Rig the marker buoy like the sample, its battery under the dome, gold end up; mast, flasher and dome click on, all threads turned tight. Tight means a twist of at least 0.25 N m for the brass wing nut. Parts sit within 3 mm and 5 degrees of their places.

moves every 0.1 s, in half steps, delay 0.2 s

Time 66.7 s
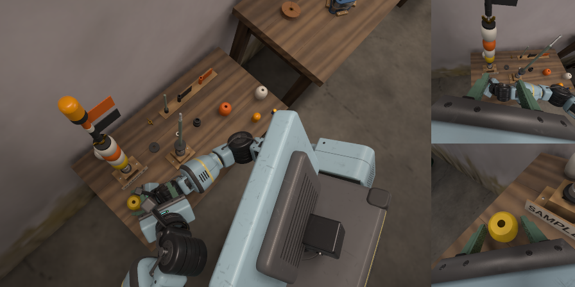C570 R451764274430570491487500599074e553723322 L482665272467571563589501545060e467672184

hold
R500500500500500500480
hold
hold
hold
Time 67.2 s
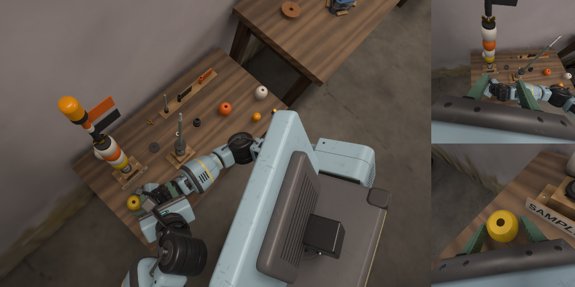C570 R451765274430570491487500599067e553723321 L482664272467571563589501545060e467672184

hold
R500500500500500500496
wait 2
R502474502e500496502
R508450507500502498500
R532440526
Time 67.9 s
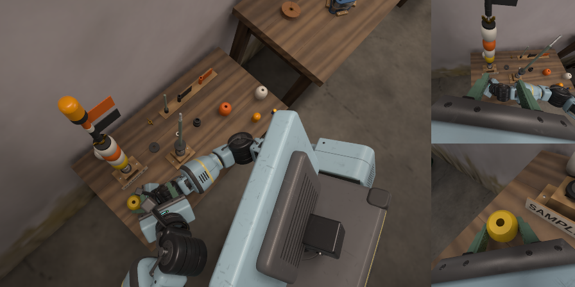C570 R451765274430571491487500599057e553723321 L482665272468571563589501545060e467672184

R557446548
R570448561
R574448561
R574448559
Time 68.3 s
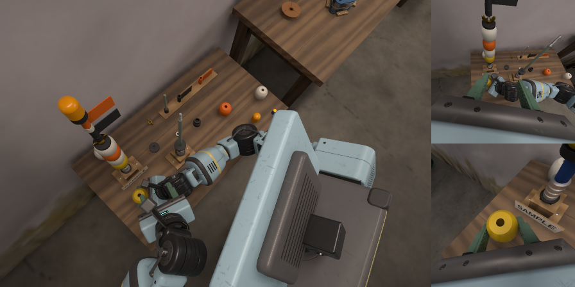C570 R457754279430571492488500599057e557722330 L482665272468571563589500545060e467672184

R572444557
R568438555
R566432553
R563426549
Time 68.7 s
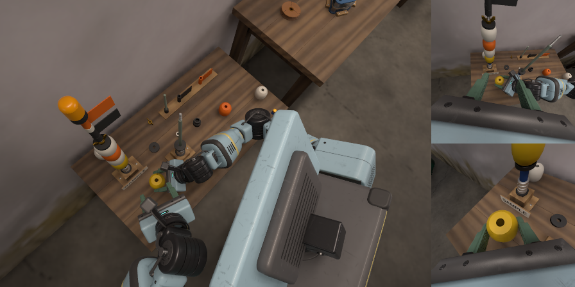C570 R475740293430571492488500599057e568719345 L482665272468571563589500545060e467672184

R561422544e541468547
R557418538
R554414536
R548408531
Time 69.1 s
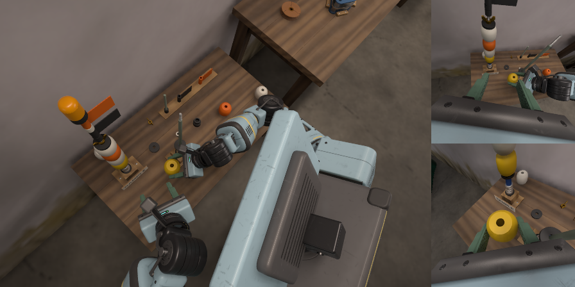C570 R488724303430571492488500599057e578712357 L482665272468571563589500545060e467672184

R544406529
R540404529
R536404529
R532404528
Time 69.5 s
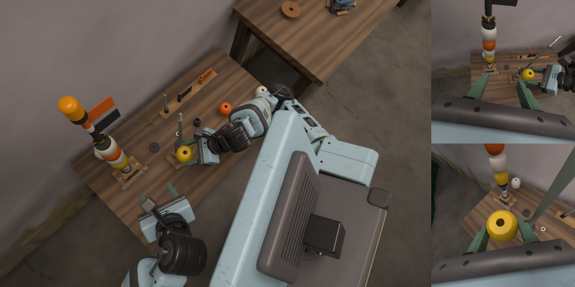C570 R498705309430571492488500599057e583701364 L482664272468571563589500545060e467672184

R530402530
R528400534
R524402536
R520402535
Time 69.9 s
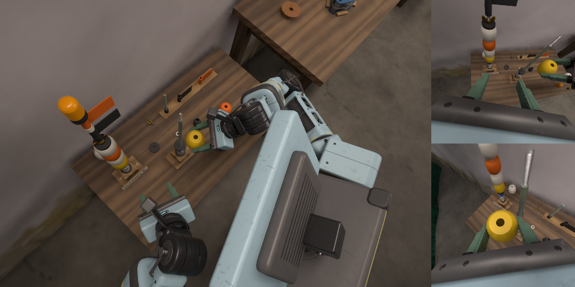C570 R505683316430571491488500599057e585689369 L482665272468571563589501545060e467672184

R516402533
R514408533
R510420531
R506444523
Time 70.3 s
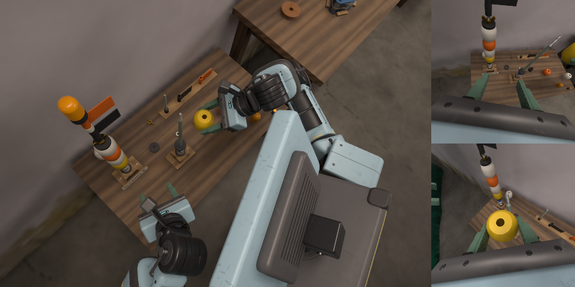C570 R510662323430571491488500599057e585677371 L482665272467571563589501545060e467672184

R503466512
R500482506
R500488504
R500494502
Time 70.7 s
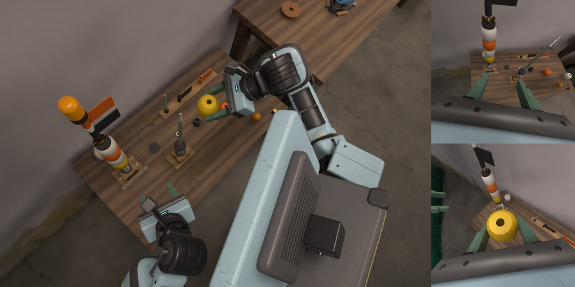C570 R511651327430571491488500599057e584670371 L482665272467571563589501545060e467672184

hold
hold
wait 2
R478502498
R454502495
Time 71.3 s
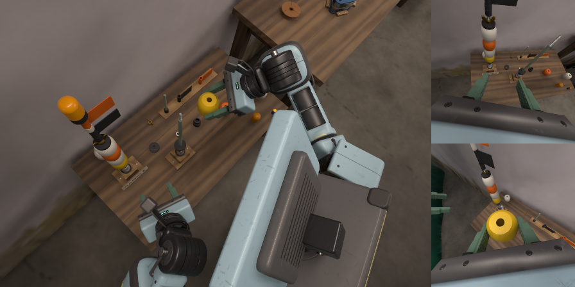C570 R511650327430571491488500599057e584669371 L482664272467571563589501545060e467672184

R434504491
R430504491
R440516492
R454530493
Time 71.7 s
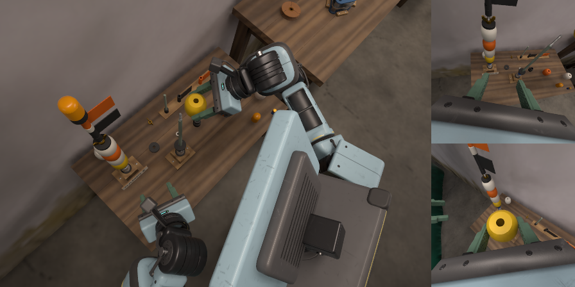C570 R501651326430571491488501599057e578668368 L482665272467571563589501545060e467672184

R474544496
R492552499
R502548502
R502544500
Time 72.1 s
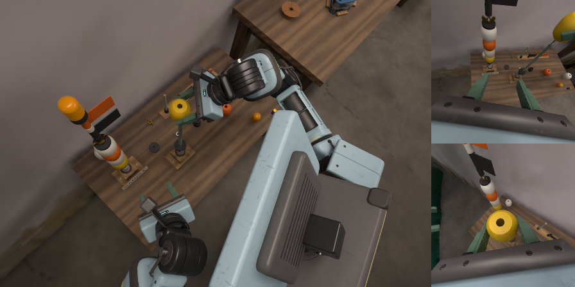C570 R492658325430571491488500599057e573671366 L482665272467571563589501545060e467672184

R500546500
R500554500
R500574500
R500594500
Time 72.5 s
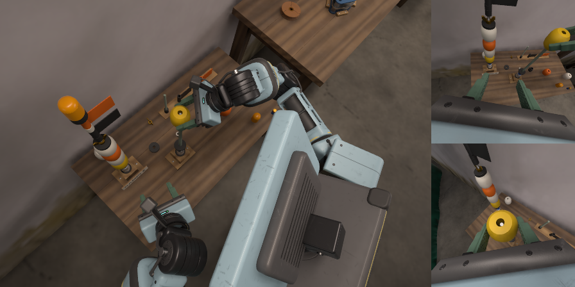C570 R493667325430571491488500599057e576678367 L482664272467571563589501545060e467672184

R502604502
R502606500
R500606500
R500606500
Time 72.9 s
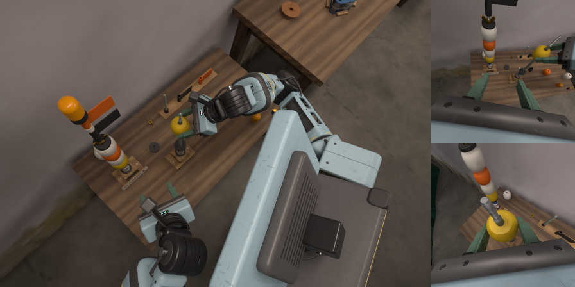C570 R493689326430571492488500599057e583689369 L482665272468571563589501545060e467672184

R500606500
R500602500
R500586502
R502566500
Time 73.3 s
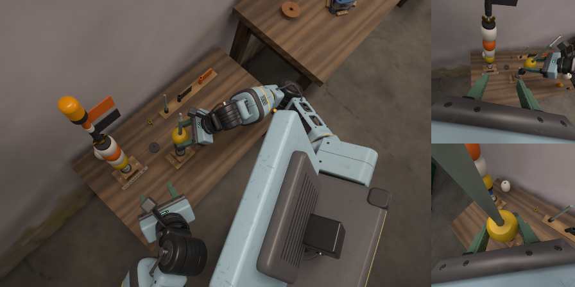C570 R493711326430571492488500599057e591700368 L482664272468571563589501545060e467672184

R500546500
R500532500500500500515
R500516500
hold
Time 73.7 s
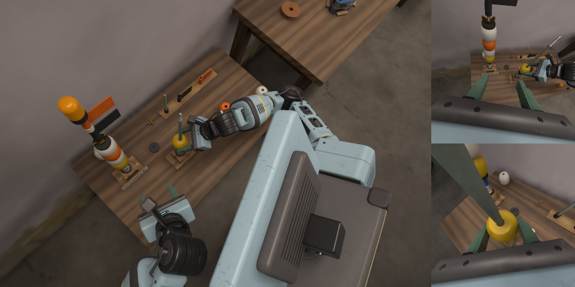C570 R493725326430571492488500599057e596706366 L482664272467571563589501545060e467672184

hold
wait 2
R518490503
R540484507
R561488510
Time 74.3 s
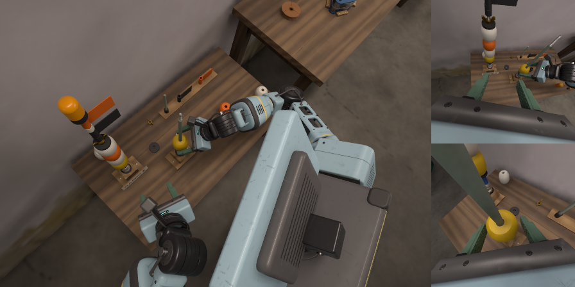C570 R493726326430571492488500599072e596707366 L482665272467571563589501545060e467672184

R573502511
R561536514
R539570517
R525586514 L500500500
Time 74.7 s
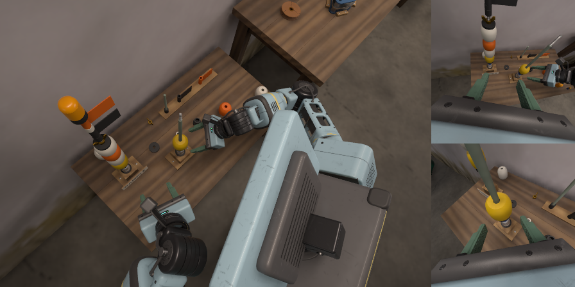C570 R506725328430571492488500599072e608703369 L482664272468571563589501545060e467672184

R521578512
R517558509
R512538507
R506522504
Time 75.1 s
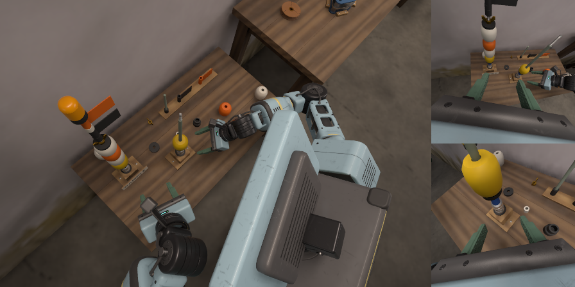C570 R512741331430571492488500599072e619705368 L482664272468571563589501545060e467672184

R504514502
hold
R500502500
hold
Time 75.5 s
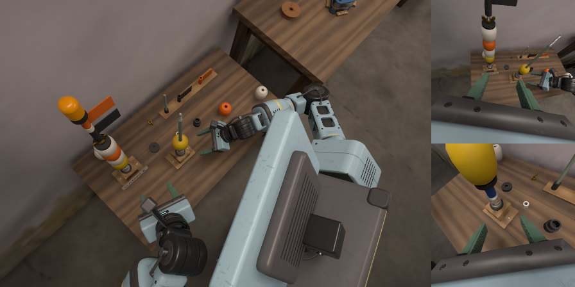C570 R513746332430571492488500599072e622706368 L482664272467571563589501545060e467672184

hold
B500501498
B501505492
B502511483
B503516474
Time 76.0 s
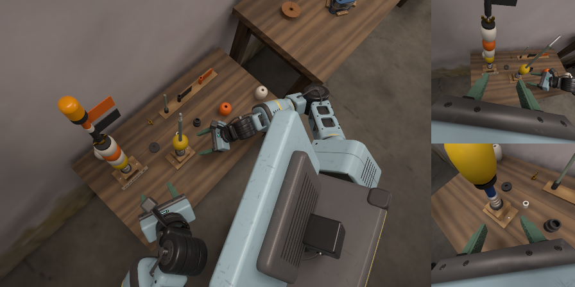C570 R513746332430571492488500599072e622706368 L483664272468571563589501545060e467672184

B505521466
B506526459
B507529453
B508532448
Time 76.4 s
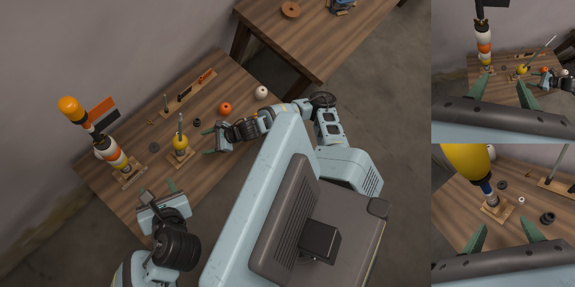C570 R518746333429571498497500600072e628706361 L482664276473571566593501537060e461672189

B509534444
B509536442
B509537441
B509536441
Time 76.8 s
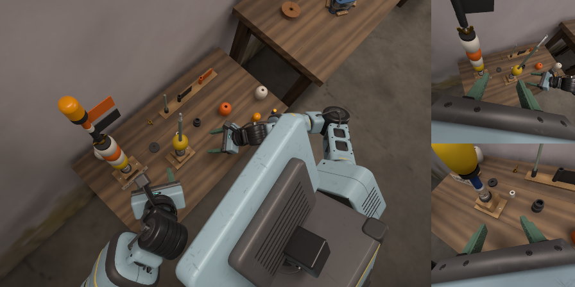C570 R525746335430571509513500599072e638706345 L481664284484571569597501522060e447672201

B509535443
B509532447
B508530451
B507526457
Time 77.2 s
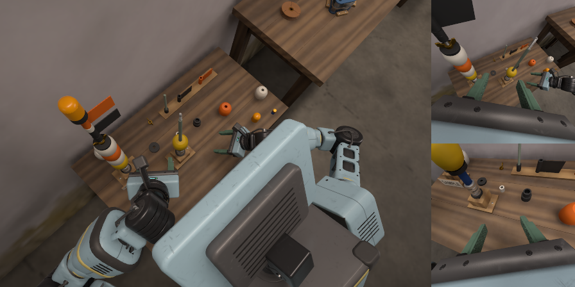C570 R534746335433571521529500596072e647706326 L481664293496571571600501505060e433672217

B505522464
B504517471
B502513479
B501507489
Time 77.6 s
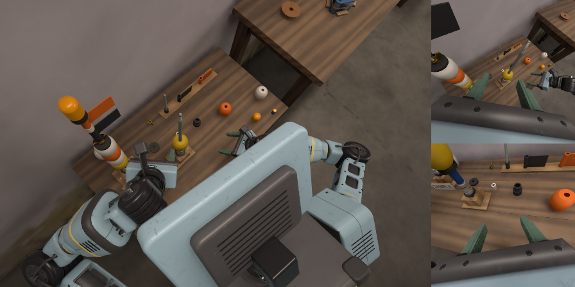C570 R540746335436571529541500591072e651706310 L483664299505571571600500493060e425672231

hold
hold
R504506522500506500503 L494508500500496500514 B500500500
R509512549500512500500 L480520495500490500500
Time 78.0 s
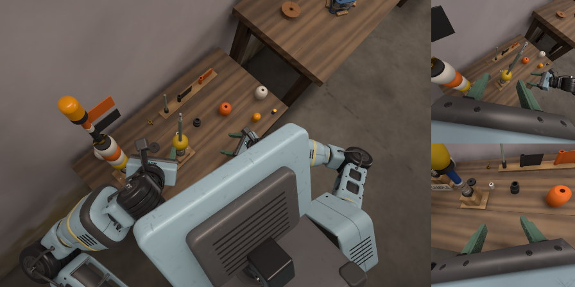C570 R541746334437571531544500590072e652706305 L483664300507571571599501490060e423672235

R513516577500516500500 L459540489500480500500
R515516595500516500500 L441560484500472500500
R515512605500512500500 L429576481500468500500
R513506605500510500500 L423582478500464500500
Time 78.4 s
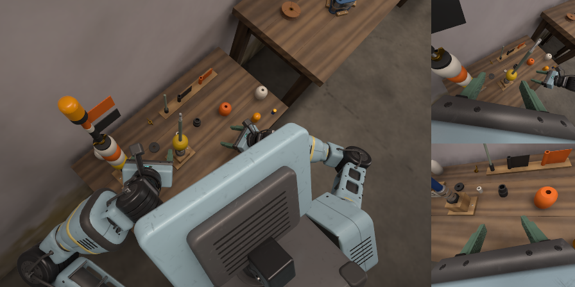C570 R544748346440571536551500586075e651706306 L477670299499570571600500500074e421674232

R505502605500516500500 L423584478500464500500
R499502600500522500500 L423586480498466500500
R494500580500520500500 L425588483498470500500
R494500556500514500500 L427586483500474500500
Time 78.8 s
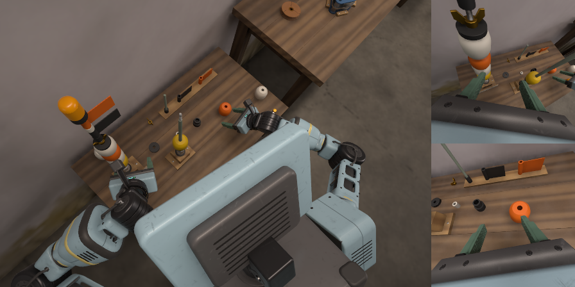C570 R546750369443571542560500580075e646706310 L461688295482570569597500526074e416684219

R496500532502510500500 L431588483
R497500518502506500500 L433588485500496502500
R499500508 L435590485
L437590487
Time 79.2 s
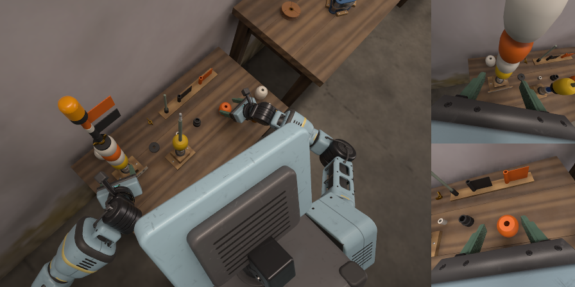C570 R545750379448571548568500574075e639708313 L446707292472571565592500540074e413692203

L437592489
L436592493
L438592502500502500500
L439590512500504500500
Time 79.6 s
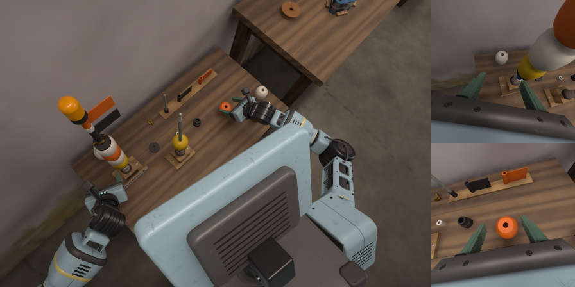C570 R545750380448571548568500573075e638708313 L432726289472571565592500540074e412695187

L444584532500508500500
L450574553500514500500
L465552576500524500500
L477528595500532500500
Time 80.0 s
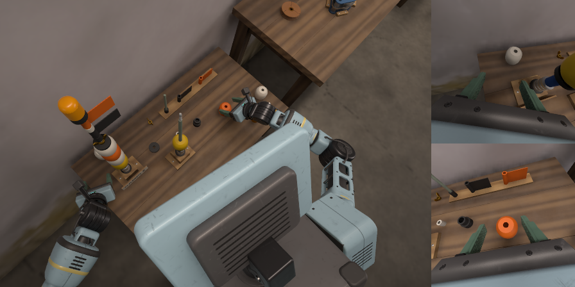C570 R545750380448571548568500573075e639708313 L419745294475571566593500536074e413699183

L491504602500534500500
L501490592500530500500
L507486567500520500500
L507490541500512500500
